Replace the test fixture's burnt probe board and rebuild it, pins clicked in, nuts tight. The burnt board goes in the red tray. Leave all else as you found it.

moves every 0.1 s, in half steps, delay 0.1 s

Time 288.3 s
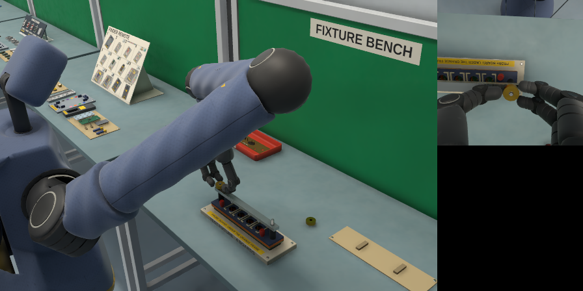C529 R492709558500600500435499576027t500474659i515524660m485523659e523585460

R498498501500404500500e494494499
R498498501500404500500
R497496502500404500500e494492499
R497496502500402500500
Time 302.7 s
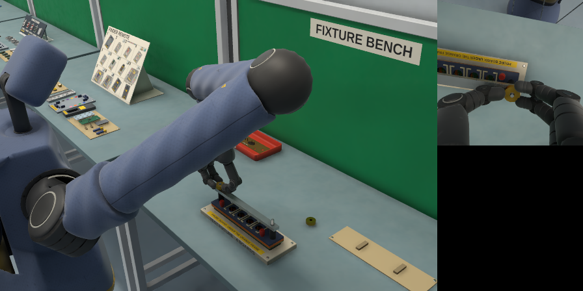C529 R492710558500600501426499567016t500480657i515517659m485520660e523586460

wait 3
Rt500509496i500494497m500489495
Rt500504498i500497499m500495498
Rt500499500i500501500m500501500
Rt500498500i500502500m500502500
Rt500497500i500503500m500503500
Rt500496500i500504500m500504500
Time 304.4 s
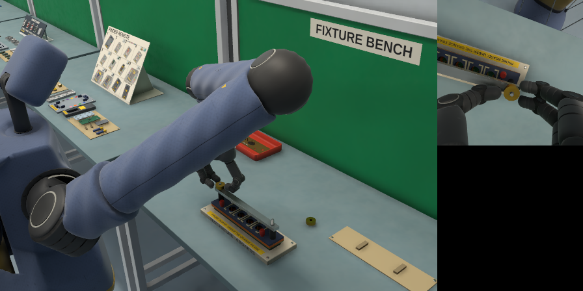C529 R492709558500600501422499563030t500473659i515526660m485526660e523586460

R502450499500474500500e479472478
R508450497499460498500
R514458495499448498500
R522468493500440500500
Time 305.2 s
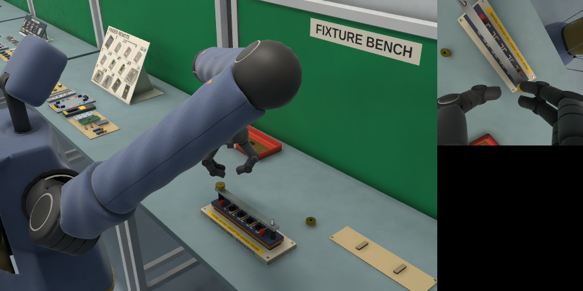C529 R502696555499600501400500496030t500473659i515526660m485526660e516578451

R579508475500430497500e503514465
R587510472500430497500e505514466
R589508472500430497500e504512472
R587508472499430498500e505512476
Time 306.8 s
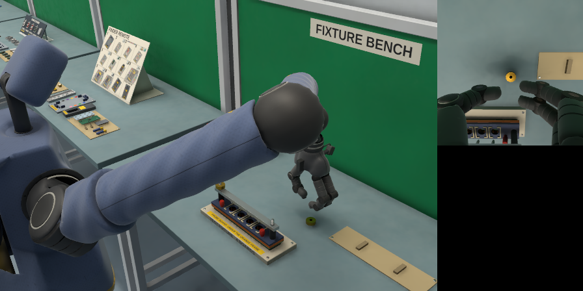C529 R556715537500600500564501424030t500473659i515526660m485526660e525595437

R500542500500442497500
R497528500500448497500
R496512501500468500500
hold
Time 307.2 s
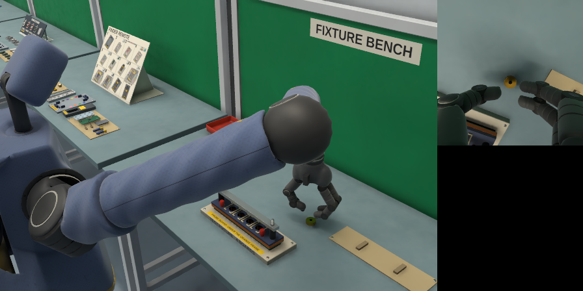C529 R556722537500600500587500451030t500473659i515526660m485526660e528599438

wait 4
R497496500
hold
hold
R499508506
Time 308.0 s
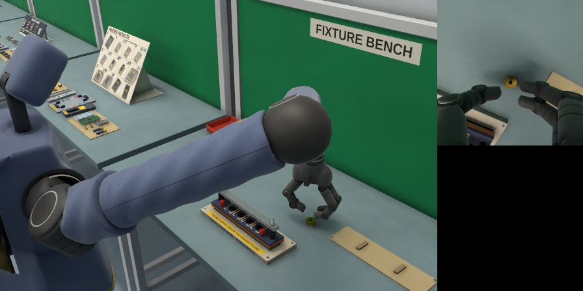C529 R556722537500600501587500451030t500473659i515526660m485526660e528599438

R500522507
R500534507e520536503
R498540504e525554496
R497538500e521548494
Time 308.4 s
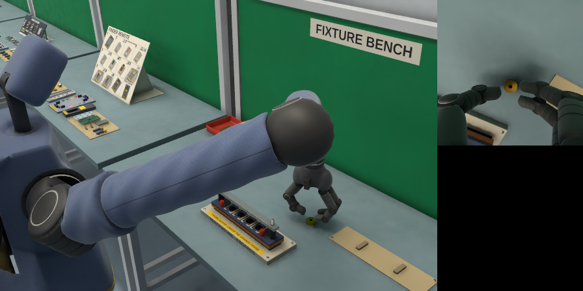C529 R557727538500600500587500451030t500473659i515526660m485526660e531605439

R497528500
R497512502
hold
hold
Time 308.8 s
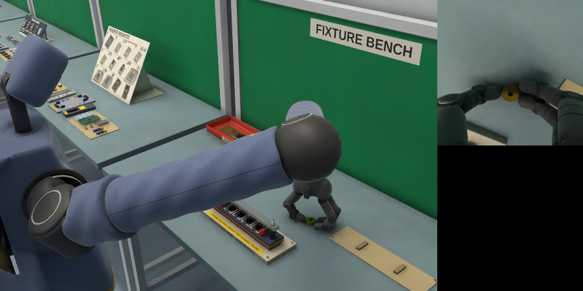C529 R557733538500600500587500451030t500473659i515525660m485526660e532608439

R497498500500498500500
hold
hold
Rt500505500i500496500m500496500
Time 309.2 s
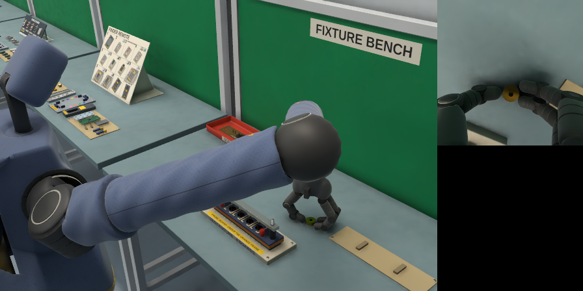C529 R557733538500600500588500452030t500473659i515525660m485525660e532608439

Ri500495500m500490500
Rt500505500i500495500m500495500
Rt500499500i500495500m500495500
Rt500499499i500499499m500500499
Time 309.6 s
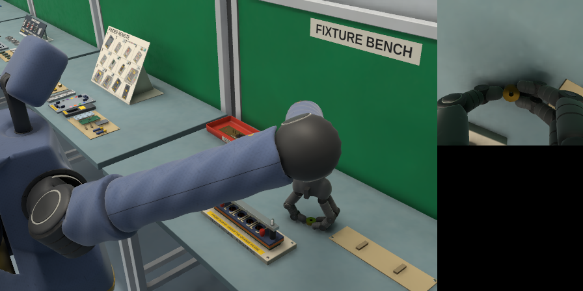C529 R557733538500600500588500452021t500477659i515521660m485520660e532608439

Rt500502498i500498499m500498499
Rt500506497i500498498m500497498
Ri500497499
Rt500506498i500496498m500495498
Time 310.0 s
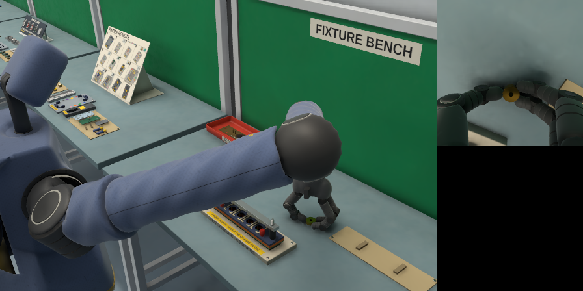C529 R557733538500600500588500452020t500477657i515521660m485519659e532608439

hold
Ri500495499
hold
R498496501i500495498
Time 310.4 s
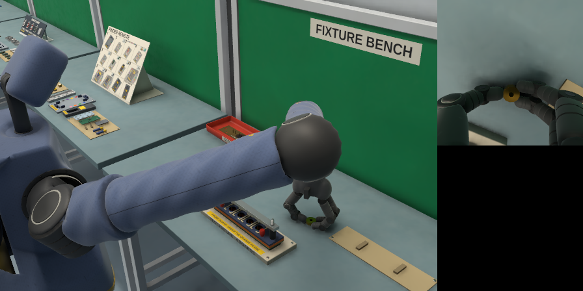C529 R557733538500600500588500452019t500478658i515520660m485519659e532608439

R498492501
R498490501
R497480500
R497470500
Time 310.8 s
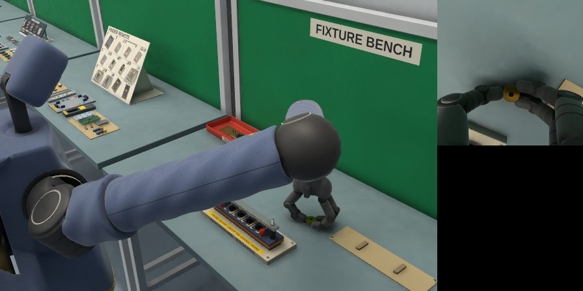C529 R557731538500600500588500452019t500478658i515520660m485519659e532608438

R496454501500498500500
R496440501500496500500
R493432498500494500500
R491434494500492500500e482468489
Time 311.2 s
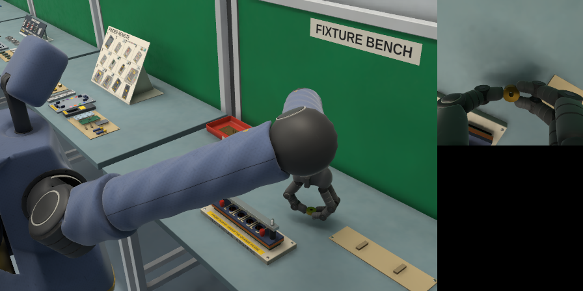C529 R556720538500600501589501454019t500478658i515520660m485519659e529603436

R487438490500492500500
R483444488499490498500
R479452486498490501500
R477456483498488501500
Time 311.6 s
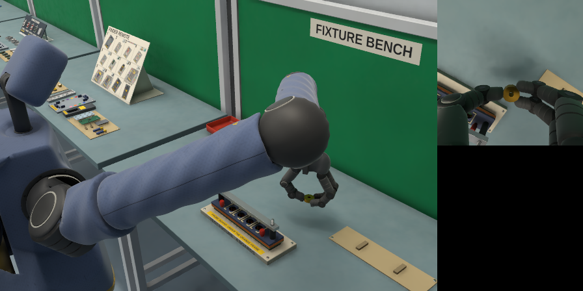C529 R553708535500600501592500461019t500478658i515520660m485518659e525597432

R472464479500488500500
R467468477500490500500
R465476474498490501500
R461480469498488501500e483492468
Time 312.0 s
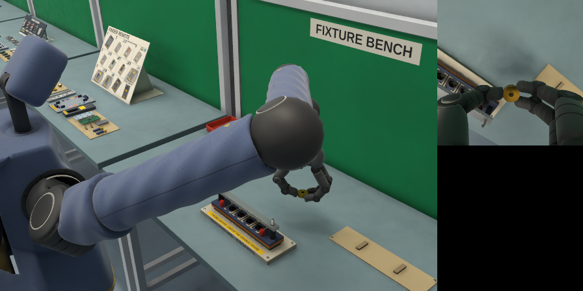C529 R548702531500600501595500468019t500478658i515520660m485518659e522595427

R455488464500488500500
R447492460500490500500
R437496450498490501500
R431496445498490501500e477512437
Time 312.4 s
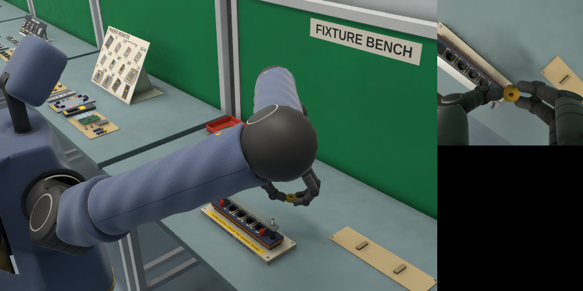C529 R538701522500600501597500476019t500478658i515520660m485518659e518594418

R437500450498490501500e478510444
R452502463498490501500
R472510479498490501500
R486516491498492501500
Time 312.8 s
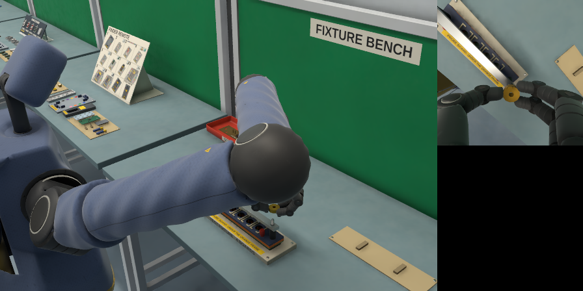C529 R526702512500600501599500484019t500478658i515520660m485518659e513597406

R493512498
hold
hold
hold
hold
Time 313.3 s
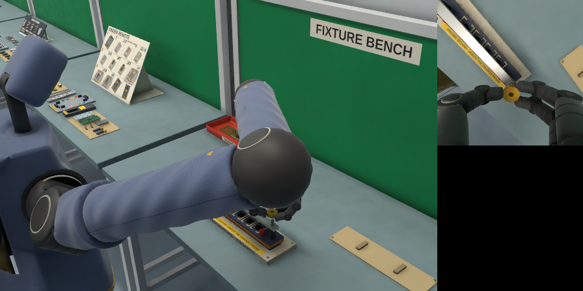C529 R525704512500600500599500486019t500478658i515520660m485518659e514597406

R498500501
R500502503
R500504503
R498504501
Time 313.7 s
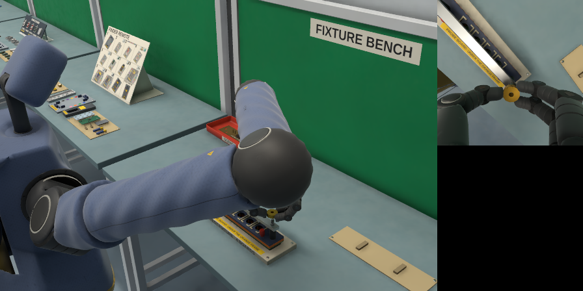C529 R526705512500600500599500486019t500478658i515520660m485518659e514598406

R497504500
R496506501
R496508501
R498506501
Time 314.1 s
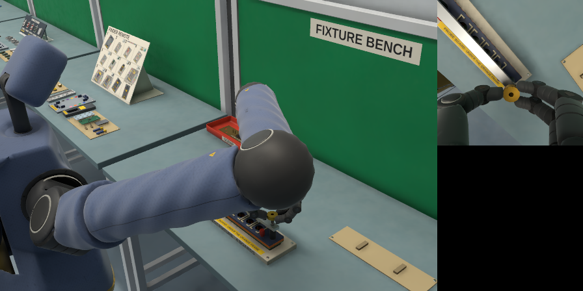C529 R526707512500600500599500486019t500478658i515520659m485518659e515599406

R498508501
R496508501
R496506501
R497506502
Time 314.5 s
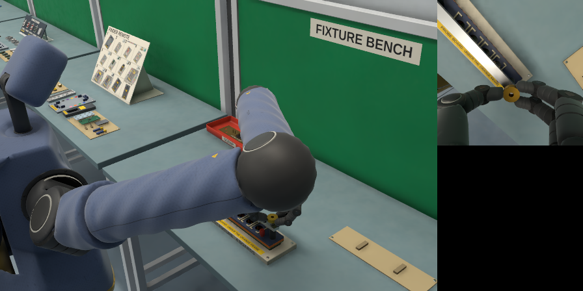C529 R526709512500600500599500486019t500478658i515520659m485519659e516600407

hold
R497500500
hold
Rt500503499m500496499
hold
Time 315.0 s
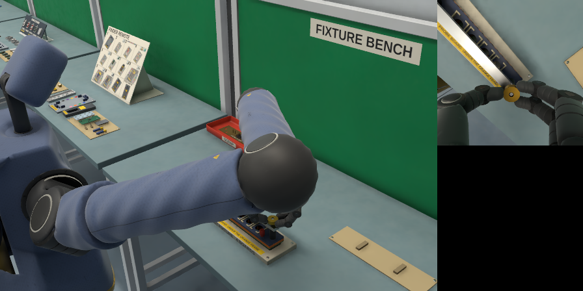C529 R526710512500600500599500486019t500478658i515520659m485519660e516600407

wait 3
R496496501500504500500
R496496501502524499500t500505498i500494497m500494497
R497496502502550499500
R498496501500574500500e502508496
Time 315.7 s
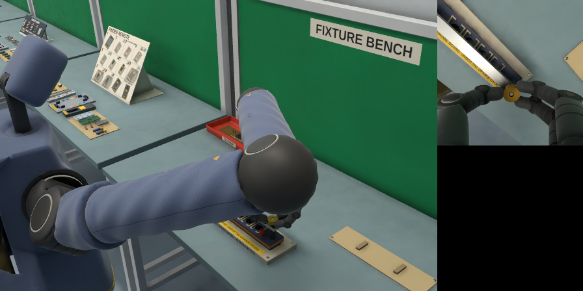C529 R526710512500600501595500468018t500478658i515520659m485518659e516601406

R498496501500588500500m500494498
R498496501500594500500e504510495
R498496501500596500500
R498496501500596500500e504508495
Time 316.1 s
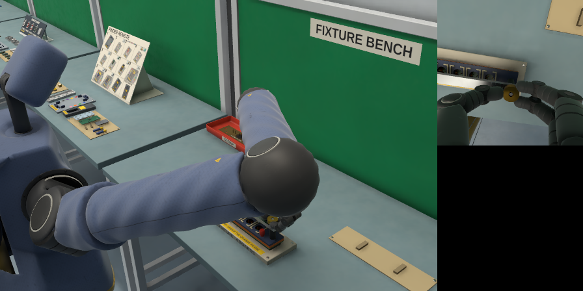C529 R526710512500600501561501421018t500478658i515519659m485518660e517602406

R498498501500596500500
R498496501500596500500e502510493
R499496498500596500500
R499498498500594500500e501510492
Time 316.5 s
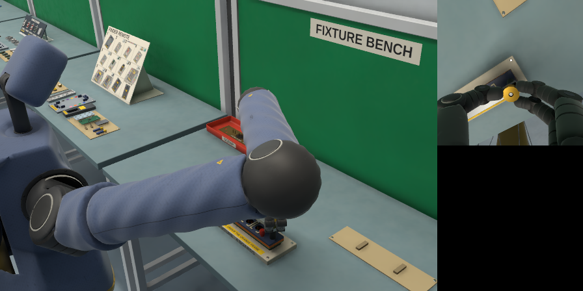C529 R526710512500600500485500401018t500478658i515519659m485517660e518604406

R499498498500596500500
R499496498500596500500e502508493
R499496498500596500500
R499498498500594500500e501508492
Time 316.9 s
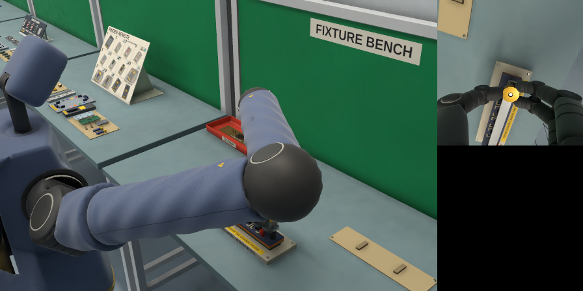C529 R527710512500600500423500436018t500477658i515518659m485517660e518605406

R498498497501594502500
R498496497500596500500i500496499e501510492
R498498497500596500500
R496498498500596500500e501508494
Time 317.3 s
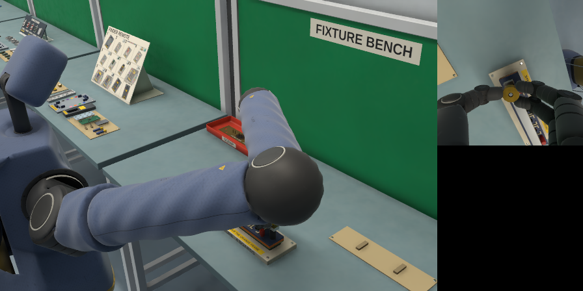C529 R527710512500600501400500492018t500477658i515518659m485517660e518606405

R496498498501596502500
R495498496501594502500e500510493
R495498496500594500500
R495498496500594500500e499504496
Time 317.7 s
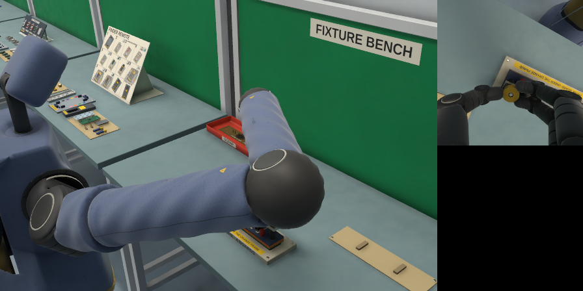C529 R527710512500600501419499559018t500478658i515518659m485518660e519607405

R493498498501594502500e488482497
R493498498501592502500e486480495
R493498498500592500500
R494498499500594500500e502510496
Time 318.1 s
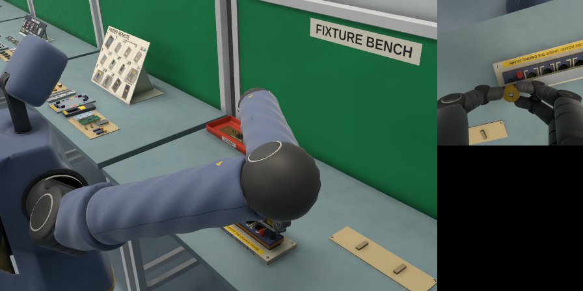C529 R526710512500600501476499597018t500478658i515518659m485518660e517603405

R494498499500596500500
R493498500500596500500e502510493
R493498500500596500500
R493498500500594500500e503508498
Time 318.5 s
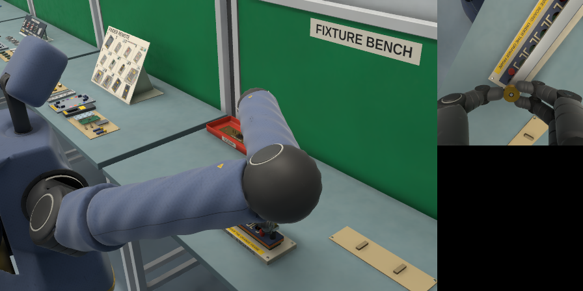C529 R526710512500600500554500584018t500478658i515519660m485518660e518605406

R494498502501592502500e499502496
R494498502500580500500e490480500
R496498501500564500500e489480498
R496498501500536500500
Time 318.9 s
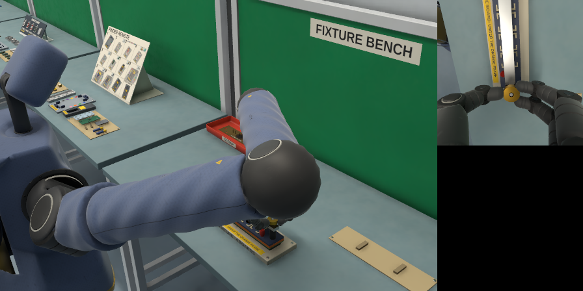C529 R526710512500600500592500540018t500478658i515519660m485518660e516601406

hold
hold
R497498500500500500500
hold
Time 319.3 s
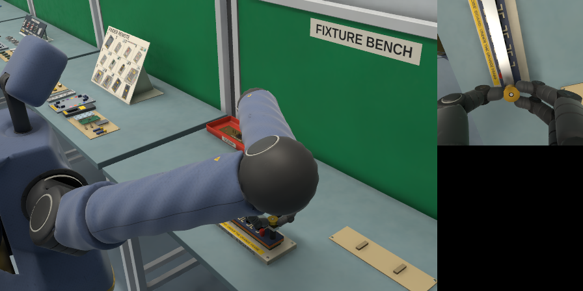C529 R526710512500600501594500534018t500478658i515519660m485518660e516601406

hold
hold
R496498501500496500500i500497499
R496498501500492500500t500502499i500499499m500498499
R496498501502488499500t500499500i500501500m500501500
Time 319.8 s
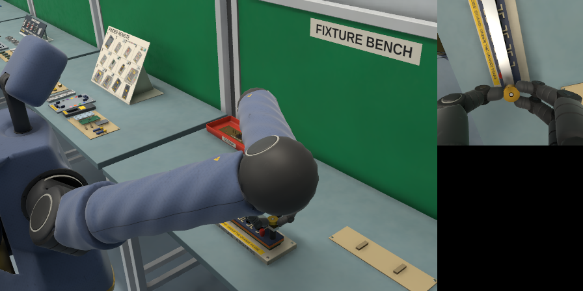C529 R526710512499600500593500536018t500478658i515519660m485518660e516601406

R496498501502480499500t500498500i500501500m500502500
R497496500499464498500t500497500i500502500m500503500
R497496500499446498500t500496500i500503500m500503500e497498500
R497494500500426500500t500498500
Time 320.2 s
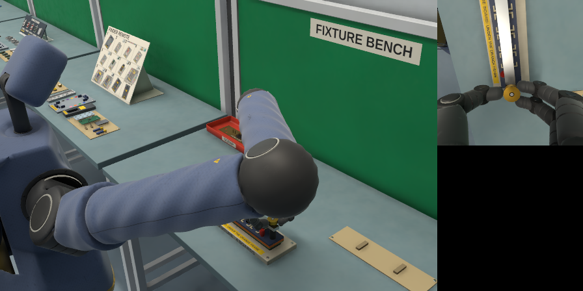C529 R526710512500600501584500554023t500476658i515522660m485521660e516601406

R497496500500410500500m500502500e496498495
R498498501499404498500
R498498501499404498500e499498498
R500496500500404500500m500501500
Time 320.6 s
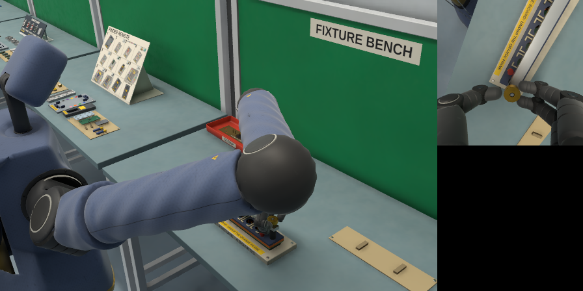C529 R526710512500600501533499594027t500474658i515524660m485523660e516600406

R500496500500402500500e496498495
R498498501499404498500
R498496501500404497500e496496498
R498496501499402498500
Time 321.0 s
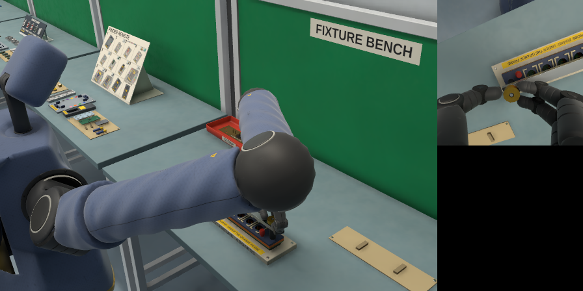C529 R526710512500600501471499596027t500474658i515524660m485524660e515599406

R498496501499404498500e499498498
R498498501500404500500
R498498501500404500500e498500497
R498498501500402500500
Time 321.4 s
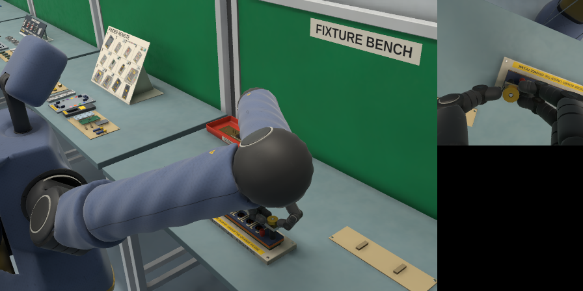C529 R527710512499600501410499544027t500474658i515524660m485524660e514598406

R498496504500402497500e497494500
R497498502500404497500
R497498502499404498500e497496500
R497498502500404500500
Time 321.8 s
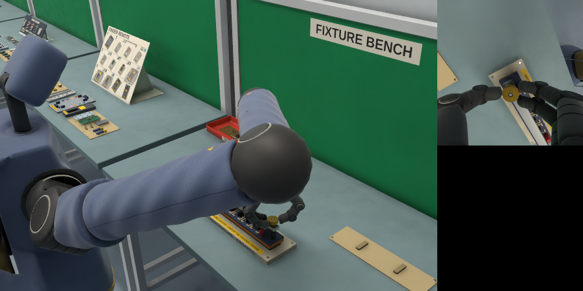C529 R527710512500600501404500474027t500474658i515524660m485524660e514596407

R497496502500402500500e496496498
R496496501499404498500
R497496502500404497500e497496500
R497498502500404500500
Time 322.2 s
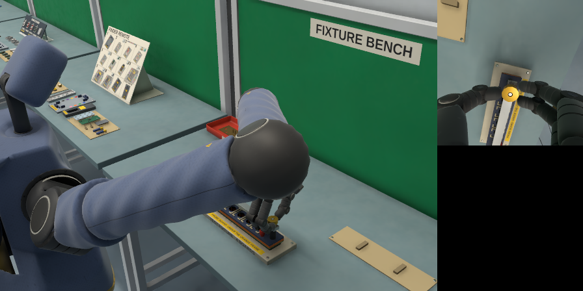C529 R526710512500600500445500416027t500474658i515524660m485524660e513594408

R497498500500404500500e498498497
R496498501499402498500
R496496501500402497500e496496498
R496496501500404500500
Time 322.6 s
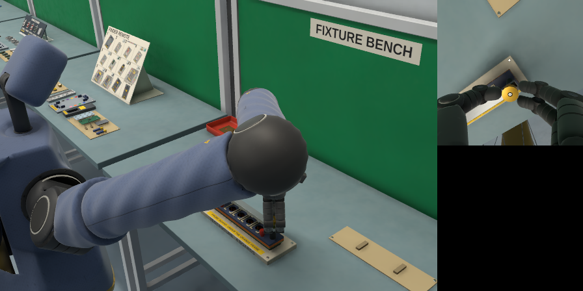C529 R526710512500600500515500401027t500474658i515524660m485524660e512593409

R497496500500404500500e496498495
R497498500500404500500
R496498501500404497500e495498496
R496498501500404497500
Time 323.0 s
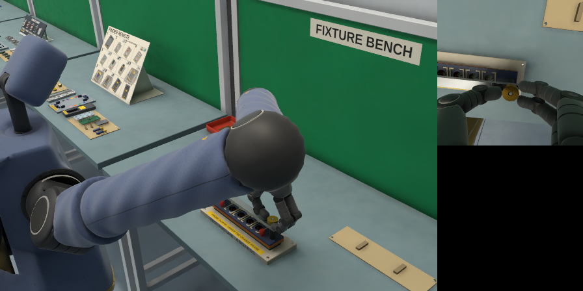C529 R526710512500600501570501429027t500474658i515524660m485524660e512592409

R497498500500406500500
R497498500500420500500e514530489
R497500500500440500500
R497500500500466500500
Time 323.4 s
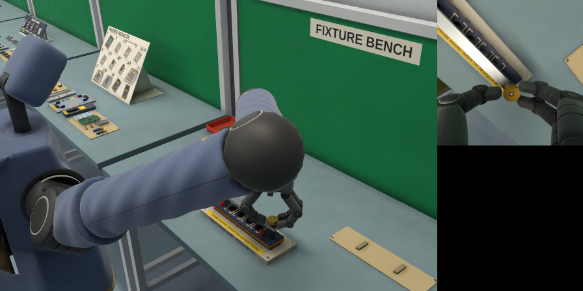C529 R526710512500600501599500489027t500474658i515524660m485524660e512593408

hold
hold
hold
R498496501499504498500t500505500i500495500m500495500
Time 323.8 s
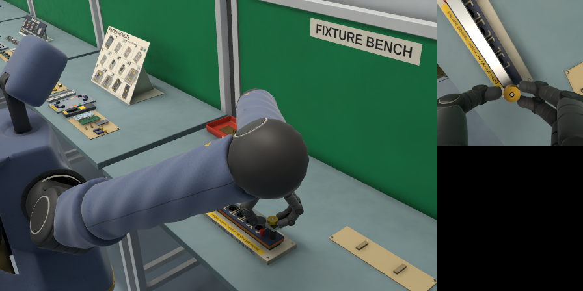C529 R526710512500600501600500504027t500474658i515524660m485524660e513594407

R498496501500508500500
R497496500500512500500m500495500
R497498500500518500500t500500499i500500499m500499499
R498498501500536500500t500502498i500498498m500497498
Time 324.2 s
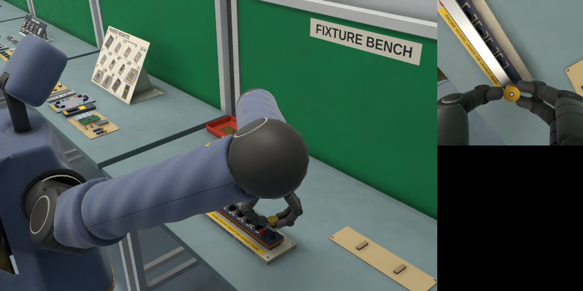C529 R526710512500600501600500499021t500477659i515521660m485521661e513594407

R498498501500554500500t500505497i500496498m500496497
R497498502500574500500t500506497i500495498m500495498e503508498
R497496502500590500500t500506498i500495499
R500496503500596500500t500506498i500495499m500496499e504508495
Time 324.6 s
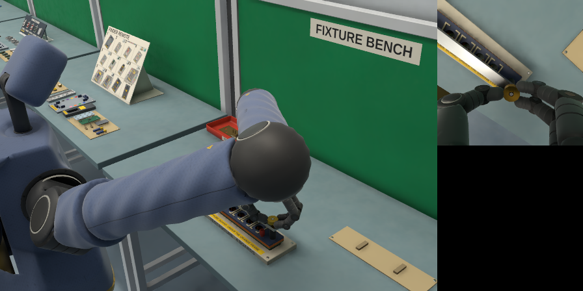C529 R526710512500600501588500453018t500479657i515520659m485518659e514596408

R501498502500596500500i500494498
R500496500500598500500t500507497e504510495
R500498500501598502500
R500498500501596502500e502510493
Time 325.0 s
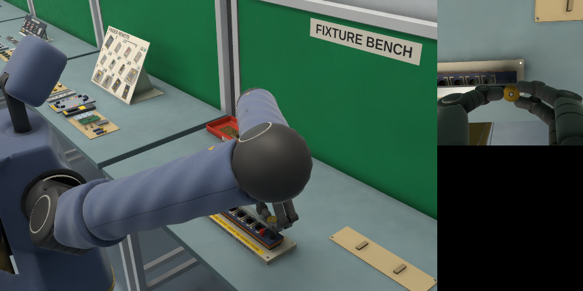C529 R526710513500600501535500406017t500479658i515519659m485518659e515597407

R502498499500596500500
R499496498500596500500
R500498497500598500500e504512492
R500498497501598502500
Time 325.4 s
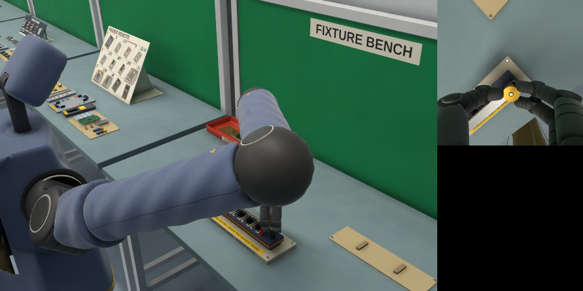C529 R526710513500600501464501407017t500479658i515519659m485518659e515599407

R498496497501596502500e501512492
R499498496500596500500
R499498496498598501500e502508493
R496496495501598502500
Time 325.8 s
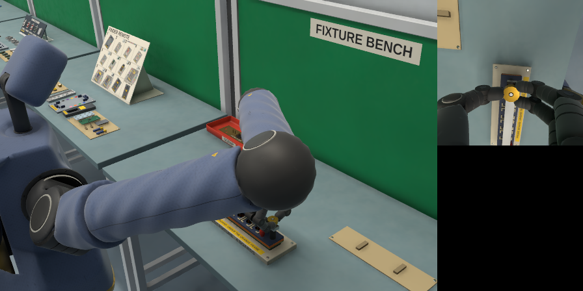C529 R527710512500600501416501445017t500479658i515518659m485518659e516600407

R496496495500596500500e502512489
R496498495500596500500
R495496496501596502500e501510492
R495496496501598502500
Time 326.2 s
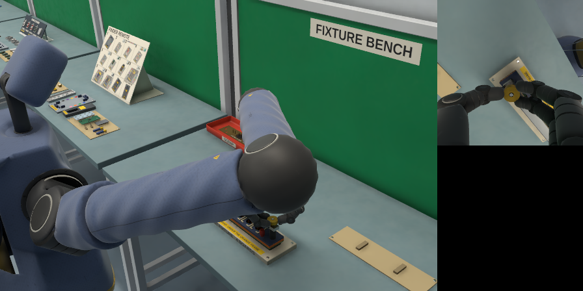C529 R527710512500600500401500515017t500479658i515518659m485518660e516601406

R495498496500598500500e501510492
R493498498500596500500
R493496498501596502500e500510490
R493496498501596502500
